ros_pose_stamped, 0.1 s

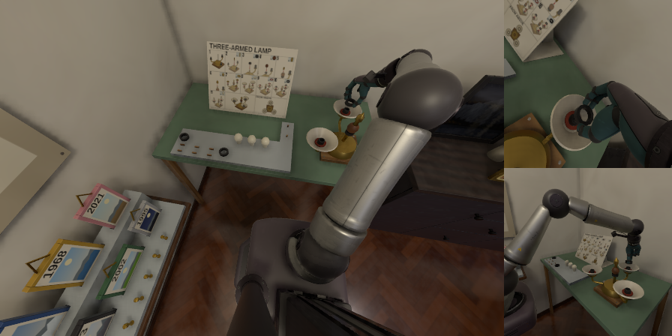R 676 -173 945, 0 0 -100, 93 37 0, 38, tips 15 20 124, 24 72 125, 6 73 125, -10 42 56, -21 41 51. Base. Camera 9 162 1427, 49 7 -87, 14 -99 0
pose: {position: {x: 0.6758, y: -0.1728, z: 0.9452}, orientation: {x: -0.562, y: -0.827, z: -0.002, w: 0.001}}
gripper: {position: 0.0377}
thumb: {thumb_x: 0.0153, thumb_y: 0.0199, thumb_z: 0.1240}
index: {index_x: 0.0242, index_y: 0.0724, index_z: 0.1250}
middle: {middle_x: 0.0064, middle_y: 0.0728, middle_z: 0.1249}
ring: {ring_x: -0.0103, ring_y: 0.0419, ring_z: 0.0561}
little: {little_x: -0.0215, little_y: 0.0409, little_z: 0.0511}
base: {forward: 0.0000, left: 0.0000, turn_left: 0.000}

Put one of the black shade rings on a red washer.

pose: {position: {x: 0.6759, y: -0.1739, z: 0.9355}, orientation: {x: -0.562, y: -0.827, z: -0.002, w: 0.001}}
gripper: {position: 0.0228}
thumb: {thumb_x: 0.0161, thumb_y: 0.0289, thumb_z: 0.1224}
index: {index_x: 0.0228, index_y: 0.0679, index_z: 0.1240}
middle: {middle_x: 0.0063, middle_y: 0.0683, middle_z: 0.1238}
ring: {ring_x: -0.0105, ring_y: 0.0422, ring_z: 0.0558}
little: {little_x: -0.0210, little_y: 0.0409, little_z: 0.0511}
base: {forward: -0.0001, left: -0.0001, turn_left: 0.000}
